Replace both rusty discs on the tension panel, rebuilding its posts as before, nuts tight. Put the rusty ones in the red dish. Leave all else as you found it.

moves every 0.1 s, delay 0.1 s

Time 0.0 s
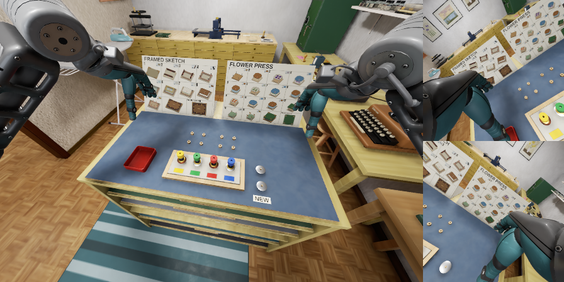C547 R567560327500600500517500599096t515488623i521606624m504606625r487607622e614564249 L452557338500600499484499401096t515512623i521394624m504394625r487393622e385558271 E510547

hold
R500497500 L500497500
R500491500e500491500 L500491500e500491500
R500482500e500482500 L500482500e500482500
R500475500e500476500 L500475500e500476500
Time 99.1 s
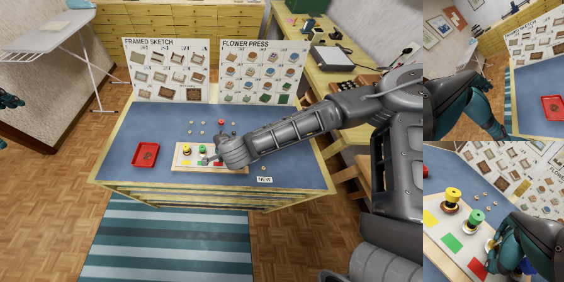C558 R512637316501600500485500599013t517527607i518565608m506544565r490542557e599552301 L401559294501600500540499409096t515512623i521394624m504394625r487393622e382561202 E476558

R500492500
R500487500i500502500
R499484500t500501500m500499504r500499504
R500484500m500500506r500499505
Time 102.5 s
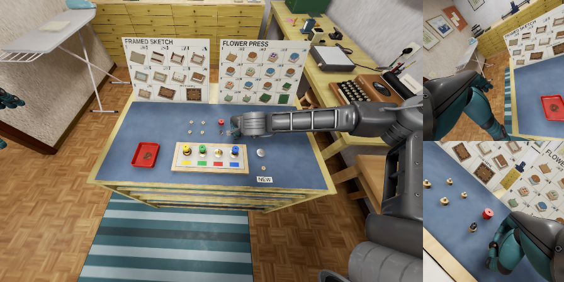C558 R532642345501600500485500599007t517530607i518561609m506543574r490540566e618564294 L401559294501600500540499409096t515512623i521394624m504394625r487393622e382561202 E476558

R500499500
R500496500t501504498i501495498m500500497r500500497
R500492500m500500497r500500497
R500488500m500500497r500500497
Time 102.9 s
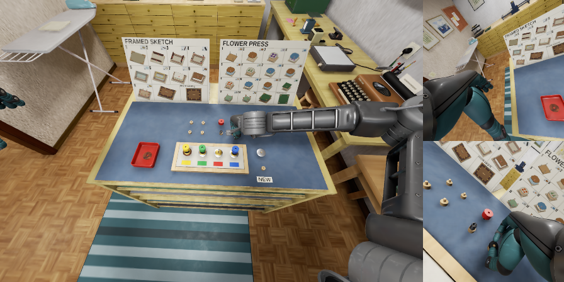C558 R532641345501600500485500599006t518531606i518561608m507543571r490540563e618564294 L401559294501600500540499409096t515512623i521394624m504394625r487393622e382561202 E476558

R499484498m500500497r500500497
R497482495
R493481489t499503498m500500497r500501498
R488482482
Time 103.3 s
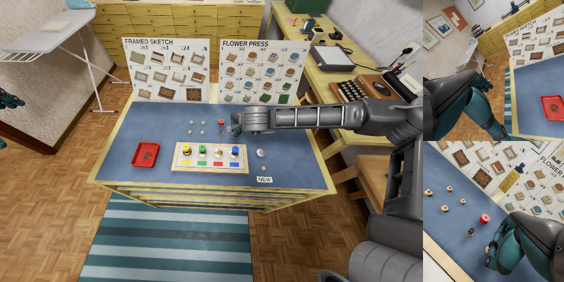C558 R531635343501600500486500599006t519531607i518561608m507543568r490540559e619562293 L401559294501600500540499409096t515512623i521394624m504394625r487393622e382561202 E476558

R482484474
R478487468m500501498r499501499
R476489464e481489509
R475491463e479487510
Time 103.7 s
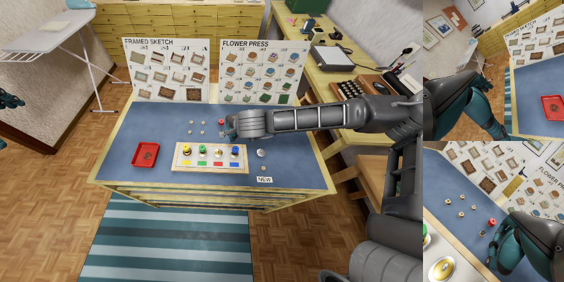C558 R522628330501600500486500599006t518531607i518561608m507544564r490542558e614558296 L401559294501600500540499409096t515512623i521394624m504394625r487393622e382561202 E476558

R477493466e477489510
R480497470e479492509
R485500477
R491503485
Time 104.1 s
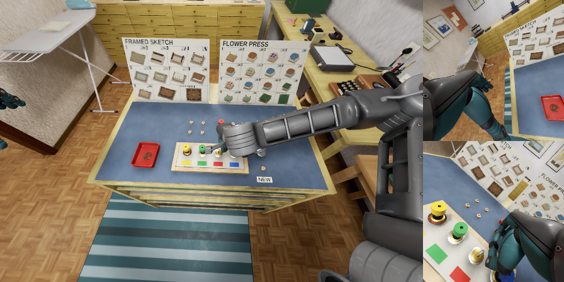C558 R514626319501600500486500599007t518531607i518561608m507544564r489542557e607555299 L401560294500600500540499409096t515512623i521394624m504394625r487393622e382561202 E476558

R495504492
hold
hold
hold
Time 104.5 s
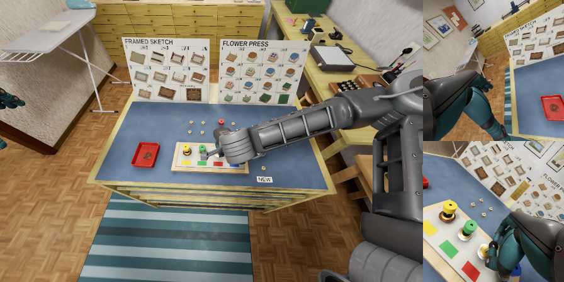C558 R512627316501600500485500599007t518531607i518561608m507544564r489542557e603555300 L401559294501600500540499409096t515512623i521394624m504394625r487393622e382561202 E476558

R500501501
R500503501
R500505501
R500506500
R500509500
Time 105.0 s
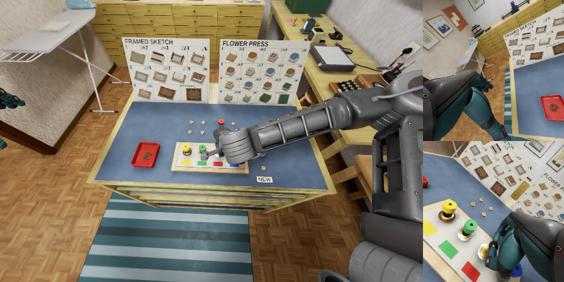C558 R512628316501600500485500599007t518531607i518561608m507544564r489542557e603555300 L401559294501600500540499409096t515512623i521394624m504394625r487393622e382561202 E476558

R500512500
R500513500
R500512500
R500513500
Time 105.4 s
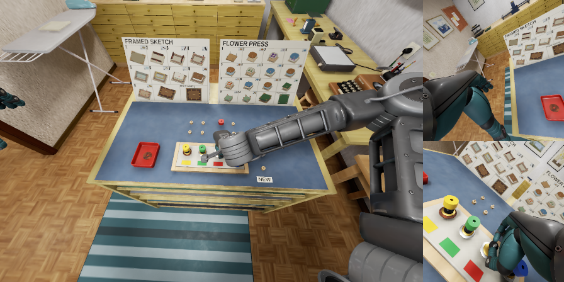C558 R512633316501600500485500599007t518531606i518561608m507544564r489542557e602557301 L401559294501600500540499409096t515512623i521394624m504394625r487393622e382561202 E476558

R500509500
R500504500
hold
R500501500
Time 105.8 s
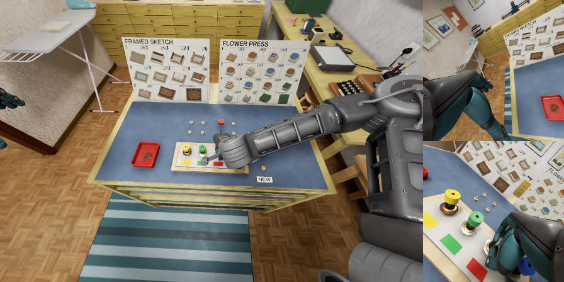C558 R512636316501600500485500599007t518531607i518561608m507544564r489542557e602558302 L401559294501600500540499409096t515512623i521394624m504394625r487393622e382561202 E476558

hold
Rt500502499i501496498
Rt500501500i500498500
R500500500t500499500i500501500
R500499500t500497500i500503500
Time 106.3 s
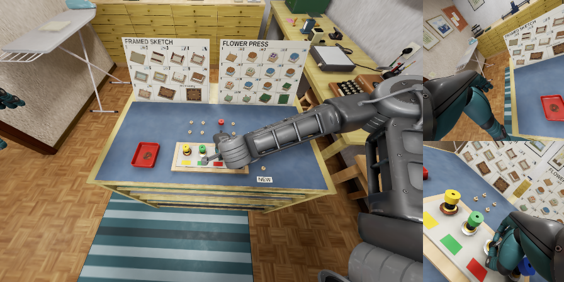C558 R512636316501600500485500599007t518531607i518561608m507544564r489542557e602558302 L401559294501600500540499409096t515512623i521394624m504394625r487393622e382561202 E476558

R500497500i500503500
R500491500t500499500i499503500m500499503r500499502
R500486500m500500506r500499505
R500480500m500499507r501498506
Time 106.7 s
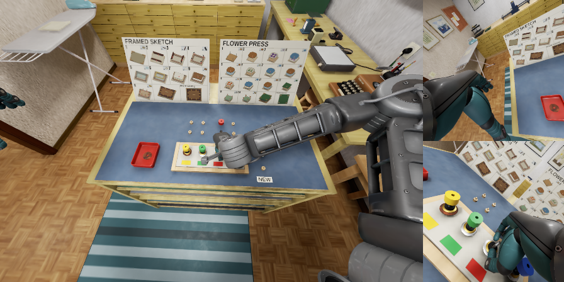C558 R512634316501600500485500599011t518528607i518564608m507544565r489542558e602558301 L401559294501600500540499409096t515512623i521394624m504394625r487393622e382561202 E476558

R500478501m500500506r501499505
R501483504m500500504r500499504
R502490510r500500502
R503497520m500500502e505497497
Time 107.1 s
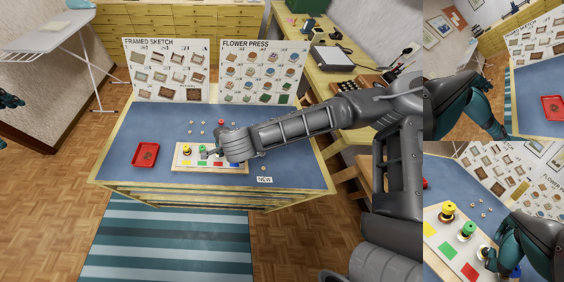C558 R512626317501600500485500599010t518529607i517565608m507543573r490540565e605555300 L401559294501600500540499409096t515512623i521394624m504394625r487393622e382561202 E476558

R504501531
R506506541
R508510547
R507514544
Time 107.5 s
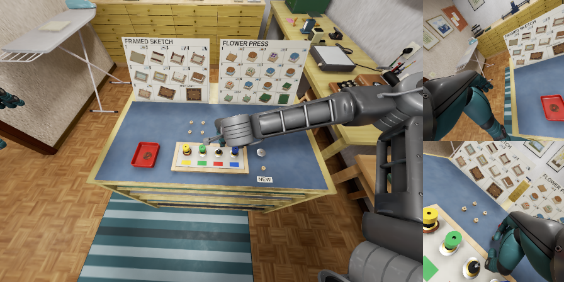C558 R515627331501600499485501599010t518529607i517565608m507543574r490540566e607556299 L401559294501600500540499409096t515512623i521394624m504394625r487393622e382561202 E476558

R506516537r500500501
R504519525
R502520515
R500519506
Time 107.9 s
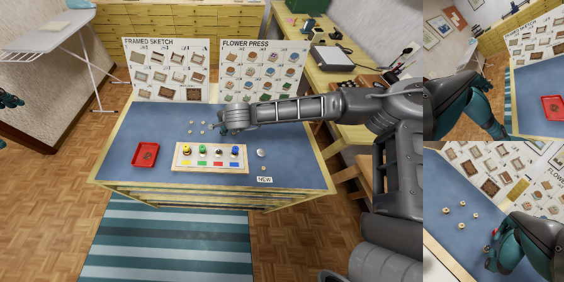C558 R517634345501600499485501599010t518529607i517565608m507543574r490540566e606560300 L401559294501600500540499409096t515512623i521394624m504394625r487393622e382561202 E476558

R500516502
R500513500e497502502
R500510500
R500506500
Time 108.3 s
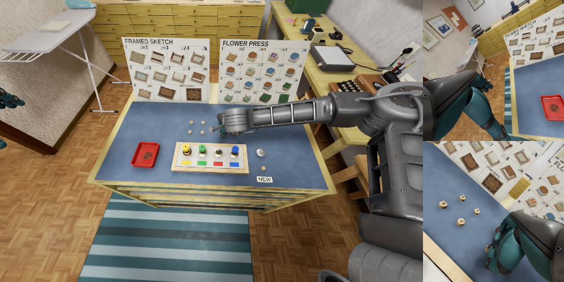C558 R517640346501600500485501599010t518529607i517565608m507543574r490540566e605561301 L401559294501600500540499409096t515512623i521394624m504394625r487393622e382561202 E476558

hold
hold
hold
Rt500505500i501494500
hold
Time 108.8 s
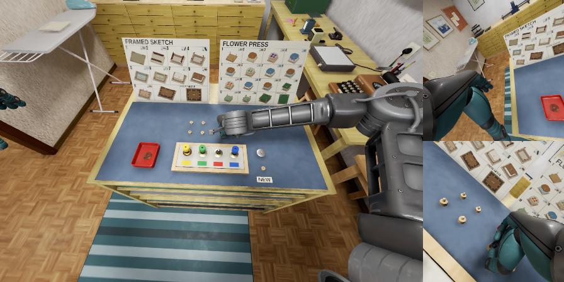C558 R517642346501600500485500599010t518529607i517565608m507543574r490540566e604562301 L401560294501600500540499409096t515512623i521394624m504394625r487393622e382561202 E476558

Ri501494500
Ri501494500
Rt500501500i501494500
Rt500498499i500499499
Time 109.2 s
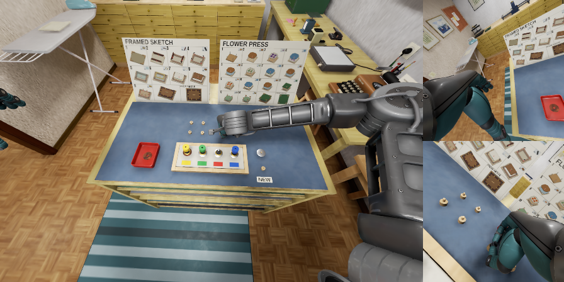C558 R517642346501600500485500599002t518533607i519557609m507543574r490540566e604562301 L401560294501600500540499409096t515512623i521394624m504394625r487393622e382561202 E476558

Rt500501498i500498498m500500498r500500498
R500500500t500503497i500498497m500500497r500500497
R500498500t500505498i500496498m500500497r500500497
R500495500500501501500m500500497r500500497
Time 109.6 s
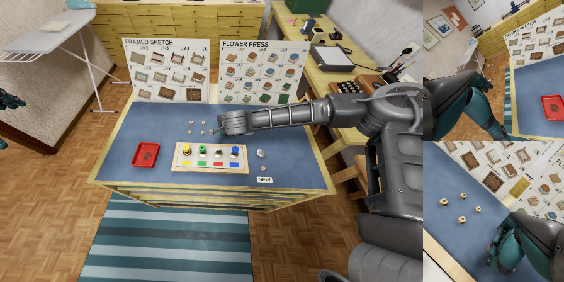C558 R517642346501600500485500599001t518534605i519557608m507543572r490540564e604562301 L401560294501600500540499409096t515512623i521394624m504394625r487393622e382561202 E476558

R500492500m500500497r500500497
R500489500500500500500i501496498m500500497r500500497
R500485498t501502499m500500497r500500497
R499481494
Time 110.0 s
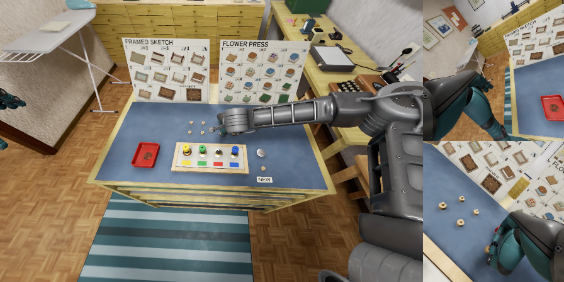C558 R517638346500600500486500599001t518534606i519557608m507544568r490540560e605561301 L401560294501600500540499409096t515512623i521394624m504394625r487393622e382561202 E476558

R498479485m500500497r500501498
R497479475
R495483464
R493486455m500501499r500501499e499490498
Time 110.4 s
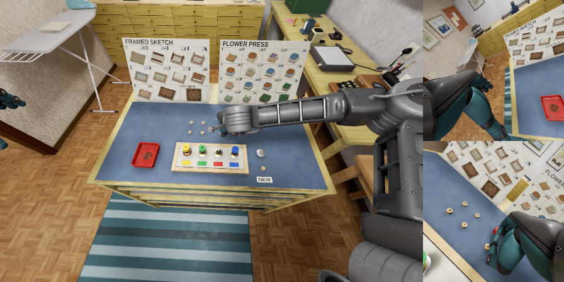C558 R516629336500600500486500599001t518534606i519557608m507544565r490541558e607558299 L401560294501600500540499409096t515512623i521394624m504394625r487393622e382561202 E476558

R493490454e494491500
R494493459e494492501
R496498469
R497502480
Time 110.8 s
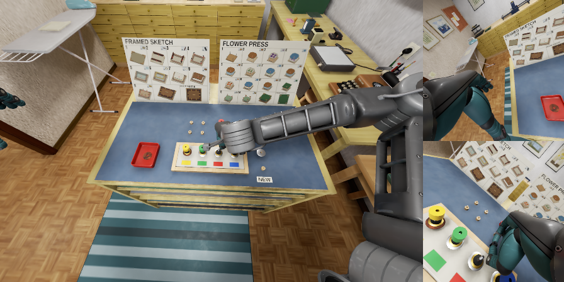C558 R513626321500600500486500599001t518534606i519557608m507544565r490542557e606555299 L401559294501600500540499409096t515512623i521394624m504394625r487393622e382561202 E476558

R498504489
hold
hold
hold
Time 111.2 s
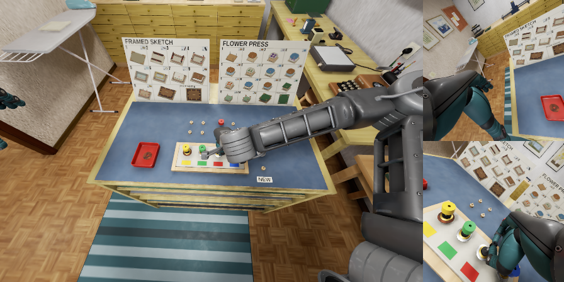C558 R513627316500600500486500599001t518534606i519557608m507545565r490542557e604555300 L401559294501600500540499409096t515512623i521394624m504394625r487393622e382561202 E476558

R500501501
R500503501
R500505500
R500506500
R500511500
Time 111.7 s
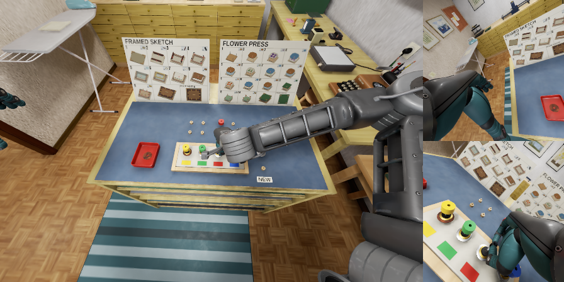C558 R512628317500600500486500599001t518534606i519557608m507545565r490542557e604555300 L401559294501600500540499409096t515512623i521394624m504394625r487393622e382561202 E476558

R500515500
R500514500
R500510500
hold
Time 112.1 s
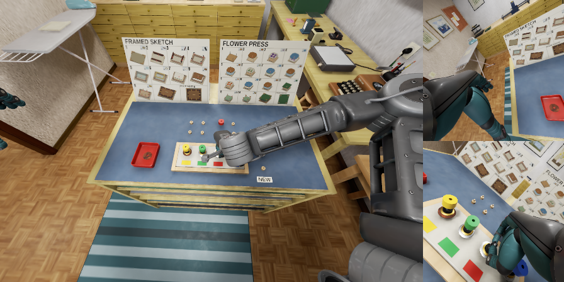C558 R513633317500600500486500599001t518534606i519557608m507545565r490542557e603557301 L401559294501600500540499409096t515512623i521394624m504394625r487393622e382561202 E476558

hold
hold
R500499500t499501500i500498499
Rt500500499i500499500
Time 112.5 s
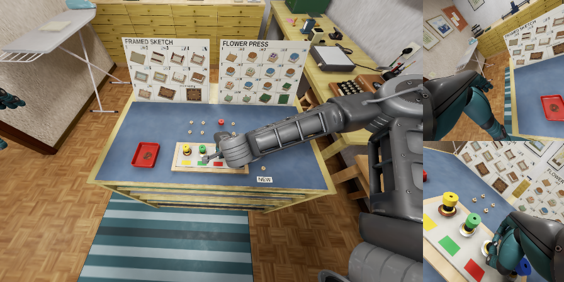C558 R513634317500600500486500599001t518534606i519557608m507545565r490542557e603558301 L401559294501600500540499409096t515512623i521394624m504394625r487393622e382561202 E476558

R500498500t500498500i500502500
R500497500t501495501i500504499
R500491500t499489500i499512499m500499502r500499502
R500486500t498480505i497523502m500499505r500499505
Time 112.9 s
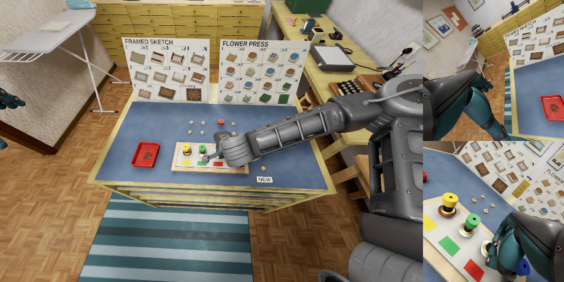C558 R513633317500600500486500599005t518532606i519559608m507545565r490542557e603558301 L401559294501600500540499409096t515512623i521394624m504394625r487393622e382561202 E476558

R500484500t497482512i497527515m500499507r500499506
R500484500t498476517i498534516m500500506r500499505
R500484500t500473511i500525510m499500504r500499504
R500484501t501479504m499500503
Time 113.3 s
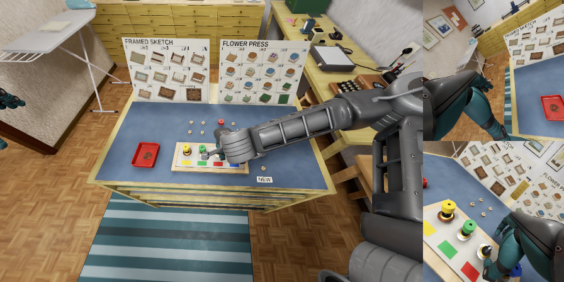C558 R512626317500600500486500599052t516504622i515599624m507543572r490540564e605555300 L401559294501600500540499409096t515512623i521394624m504394625r487393622e382561202 E476558

R501488505t499489499i500503499
R501492511e503495497
R502497522e504499498
R503500533e505500498
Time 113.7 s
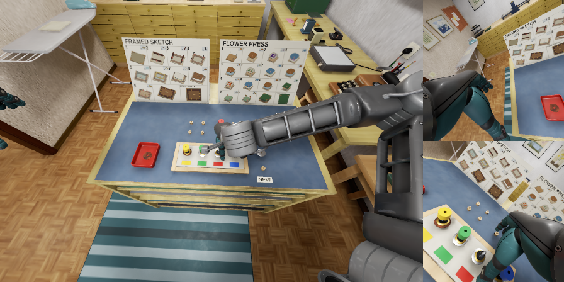C558 R513622319500600500486500599071t515488623i515605624m506543574r490540566e606553299 L401559294501600500540499409096t515512623i521394624m504394625r487393622e382561202 E476558

R504503545
R505505552
R505508556
R505511555
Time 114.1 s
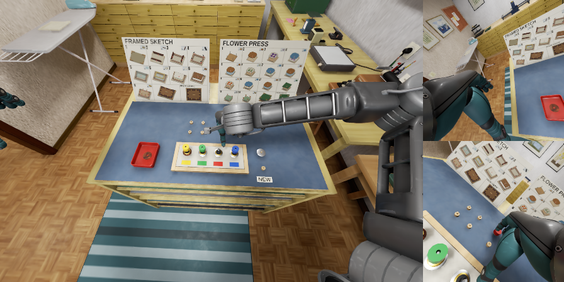C558 R515623339500600499486501599072t515488623i515606623m506543574r490540566e606555299 L401559294501600500540499409096t515512623i521394624m504394625r487393622e382561202 E476558

R505514549
R504516540
R503517528
R501517516
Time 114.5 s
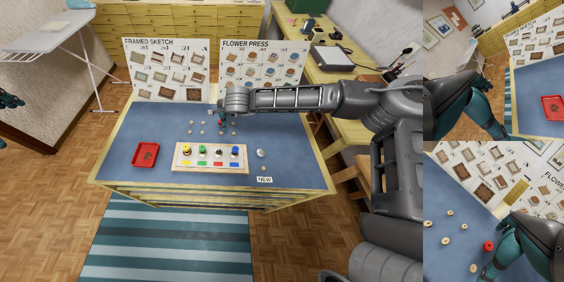C558 R517629357500600499486501599072t515488623i515606623m506543574r490540566e603559301 L401559294500600500540499409096t515512623i521394624m504394625r487393622e382561202 E476558

R500512507
hold
hold
hold
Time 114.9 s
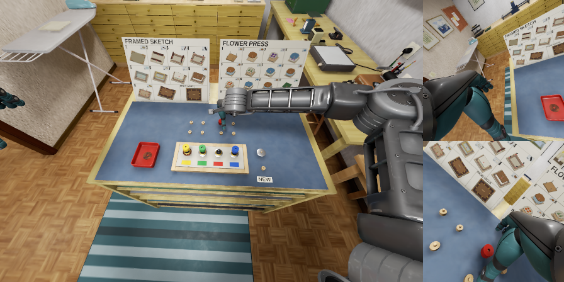C558 R517633360500600500486500599072t515488623i515606623m506543574r490540566e602560302 L401559294501600500540499409096t515512623i521394624m504394625r487393622e382561202 E476558

hold
Ri501500500m500500503
Ri504500500m499503519
Ri507500501m499522541
Ri507500501m500548546
